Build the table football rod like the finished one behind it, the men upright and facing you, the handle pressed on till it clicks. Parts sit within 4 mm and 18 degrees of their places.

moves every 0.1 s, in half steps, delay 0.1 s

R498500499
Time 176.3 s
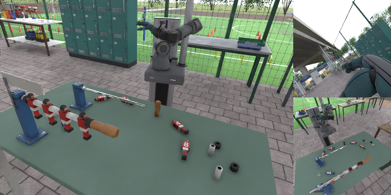C529 R488536532400499490491476597081t513490603i518589604m503590605e584538573

B503502497
B512507491
B524513482
B536520473
B546525465
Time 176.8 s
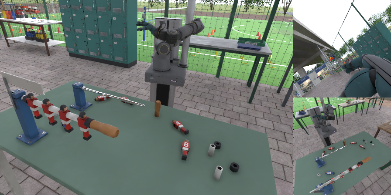C529 R488536527400499494494476597081t513490603i518589604m503590605e585538567

B553528460
B557530457
B558530456
B557529457
B552527461
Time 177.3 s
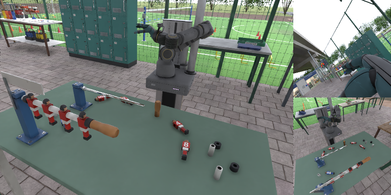C529 R487536503400498508509476597081t513490603i518589604m503590605e588538531

B544524467
B533518475
B521512483
B509505492
hold
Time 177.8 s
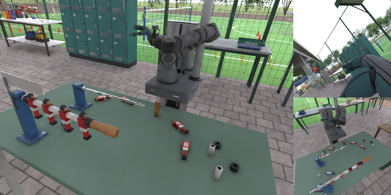C529 R484536487402499518518476595081t513490603i518589604m503590605e587538503

hold
hold
hold
hold
hold
R505514476505492497500t500502501i500498501m500497500
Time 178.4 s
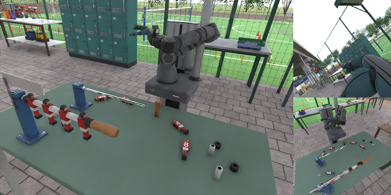C529 R484536488402499518518476595081t513490603i518589604m503590605e587538502

R515530450510482494500t500508501i500492501m500492500
R523554420517470490500t500511501i500489501m500488500
R528568401521462488500t500512500i500488500m500488500
R528580389524458486500t500512500i500489500m500488500
R529584382525456488500t500504500i500498500m500498500
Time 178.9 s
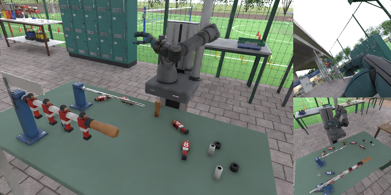C529 R488545474400503501500466594062t513502604i518576605m503577605e588539504

R531584381524454486500t501520498i500487499m500492499
R531584381524452486500t500504500i500496500m500496500
R534580379523452484500t501516498i500491499m500493499
R534578379523452484500t499495500i500503500m500499500e504516479
R538576377522452485500
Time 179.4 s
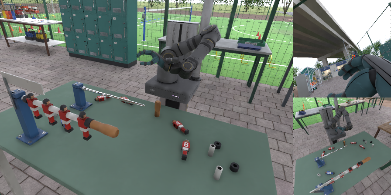C529 R495564447406515469466451580037t513517604i518565605m503568605e588540501

R540574378520450486500
R546568376519450485500
R551564376518448483500e501516481
R555558376515448482500
R561554377513448483500
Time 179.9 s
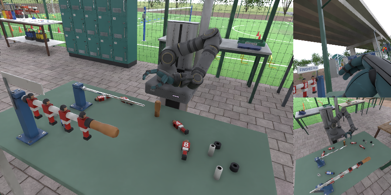C529 R505580419425531441435447555046t512510604i518569605m503569605e589544496

R565550377512448481500
R569546379514448480500e496512477
R578544383514448480500
R585542387516448479500
R593540393518448478500
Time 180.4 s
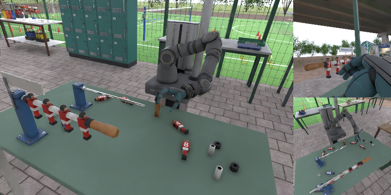C529 R522591393457546423414454521046t512510604i518569605m503569605e588547491

R600542401521450476500e480494473
R610544414525452476500e475488473
R616550429531456478500
R620554447538458478500
R623560466544462480500
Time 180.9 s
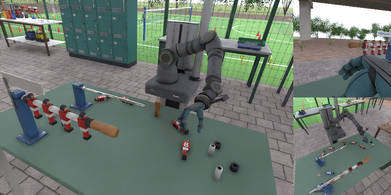C529 R546603373493565424406469482046t512510604i518569605m503569605e583546484

R621562486547464482500
R615562499548468486500
R597554509544472488500
R579546512538478490500
R554536513530482492500
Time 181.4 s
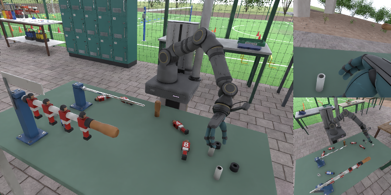C529 R571617372517585451412491454046t512510604i518569605m503569605e571541476

R536526510522486494500
R517516506
hold
hold
hold
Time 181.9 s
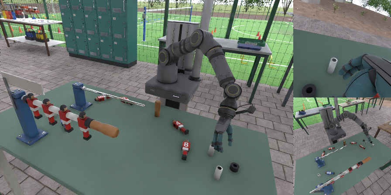C529 R578622374523590463415500447046t512510604i518569605m503569605e567542472

R497498499
R499500498
R506516494e511516496
R515536489e516534488
R524550482e519552480
R528556472499500498500e513564474
R529552467
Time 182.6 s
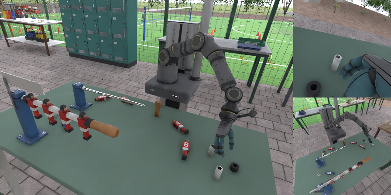C529 R580627372523590463415500447046t512510604i518569605m503569605e569546470

R527546463
R523536468
R516524475
R510512485
hold
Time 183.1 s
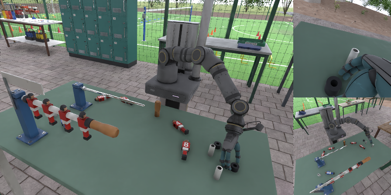C529 R586636365524590463415500447046t512510604i518569605m503569605e570561464

hold
hold
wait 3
R497498502
hold
hold
